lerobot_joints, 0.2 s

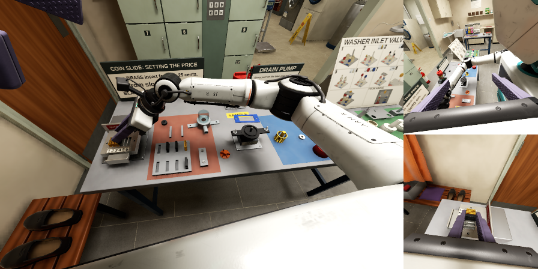R joints 79 11 -85 84 -87 42 -18, 483 197 94, 8 77 -63, 99 -10 0, 31. L joints 76 41 -13 123 -60 87 9, 295 73 426, 7 -89 -45, -100 -9 2, 128. Torso joints 369. Base. Head -13 52. Camera 144 -16 451, 61 -14 -78, -22 -98 0
{"right_j1.pos": 78.6, "right_j2.pos": 11.3, "right_j3.pos": -85.3, "right_j4.pos": 84.2, "right_j5.pos": -87.4, "right_j6.pos": 41.5, "right_j7.pos": -18.1, "right_grip.pos": 24, "left_j1.pos": 76.3, "left_j2.pos": 40.9, "left_j3.pos": -12.6, "left_j4.pos": 122.7, "left_j5.pos": -59.6, "left_j6.pos": 87.5, "left_j7.pos": 8.8, "left_grip.pos": 100, "t1.pos": 368.8, "forward.pos": 0.0, "left.pos": 0.0, "turn_left.pos": 0.0, "pan.pos": -12.6, "tilt.pos": 51.6}

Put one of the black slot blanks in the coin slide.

{"right_j1.pos": 78.0, "right_j2.pos": 11.1, "right_j3.pos": -85.7, "right_j4.pos": 83.7, "right_j5.pos": -87.7, "right_j6.pos": 41.3, "right_j7.pos": -18.5, "right_grip.pos": 0, "left_j1.pos": 76.3, "left_j2.pos": 40.9, "left_j3.pos": -12.6, "left_j4.pos": 122.7, "left_j5.pos": -59.6, "left_j6.pos": 87.5, "left_j7.pos": 8.8, "left_grip.pos": 100, "t1.pos": 368.8, "forward.pos": -0.1, "left.pos": 0.0, "turn_left.pos": 0.0, "pan.pos": -12.7, "tilt.pos": 51.5}
